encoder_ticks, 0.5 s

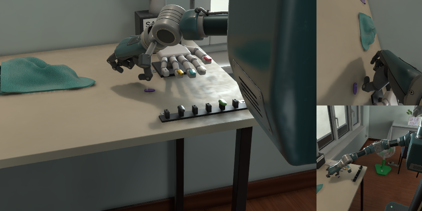R joints 67 1 -83 55 42 -36 6, 695 180 32, 39 -6 -92, 53 83 16, 28, tips 16 17 108, 16 75 108, 7 43 74, -9 40 67, -21 39 60. Torso joints 641. Base. Camera -444 301 534, 88 -15 -46, -17 -98 -2
2813,2055,1103,2675,2524,1638,2117,28,16,17,108,16,75,108,7,43,74,-9,40,67,-21,39,60,641,0,0,2048

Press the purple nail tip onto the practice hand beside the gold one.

2812,2059,1097,2707,2474,1569,2175,7,17,31,106,18,60,108,7,44,74,-9,40,67,-21,39,60,641,0,0,2048
